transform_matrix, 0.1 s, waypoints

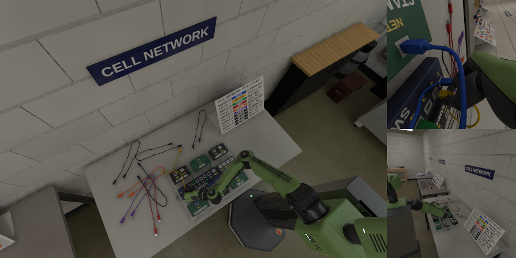R 444 -528 926, -3 -74 -67, 100 -3 -1, 2, tips 15 33 125, 16 57 125, 7 45 62, -10 43 56. Base. Camera 506 -397 2116, -26 -33 -91, -82 57 2
matrix: 0.011 0.999 -0.034 0.444 0.674 -0.033 -0.738 -0.528 -0.739 -0.015 -0.674 0.926; gripper: 0.002; thumb: 0.015 0.033 0.125; index: 0.016 0.057 0.125; middle: 0.007 0.045 0.062; ring: -0.010 0.043 0.056
base: 0.000 0.000 0.000

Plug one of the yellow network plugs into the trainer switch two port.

matrix: 0.011 0.999 -0.037 0.440 0.674 -0.035 -0.738 -0.527 -0.738 -0.017 -0.674 0.917; gripper: 0.000; thumb: 0.020 0.070 0.108; index: 0.023 0.024 0.107; middle: 0.007 0.045 0.063; ring: -0.010 0.042 0.056
